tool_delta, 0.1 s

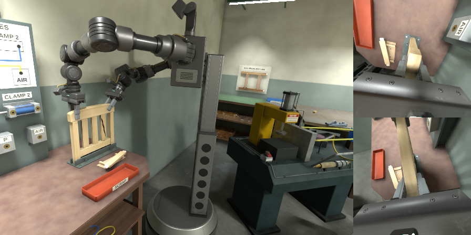R -380 284 1067, -31 74 -59, -88 0 47, 26. L -474 289 890, 0 100 0, -88 0 47, 26. Base. Camera 543, 2 28 96, 100 -7 0

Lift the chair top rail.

R506499493500500500474 L500499490500500500474 B500500500
